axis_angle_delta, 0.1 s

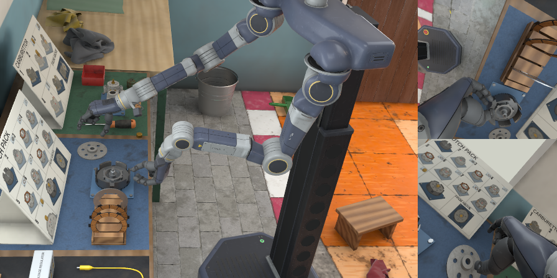R 661 -237 93, 39 -2 -92, 92 -4 39, 47, tips 15 4 124, 15 89 124, 6 44 74, -10 40 66, -21 39 60. L 551 12 86, 70 -58 -42, 32 -28 91, 13, tips 15 -33 124, 24 -61 125, 6 -61 125, -10 -40 66, -21 -39 59. Base. Camera 851 1349 1233, -30 -75 -59, -95 30 10

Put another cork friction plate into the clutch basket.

right position: 0.0 0.0 0.0; gripper: 4.8; thumb: 0.0 0.0 0.0; index: 0.0 0.0 0.0; middle: 0.0 0.0 -0.1; little: 0.0 0.0 0.0
left position: 0.1 0.7 1.9; rotation: 0.90 -0.11 -0.42 4.8; gripper: 1.3; thumb: 0.0 0.0 0.0; index: 0.0 0.0 0.0; middle: 0.0 0.0 0.0; ring: 0.0 0.0 0.0; little: 0.0 0.0 0.0
base: 0.0 0.0 0.0
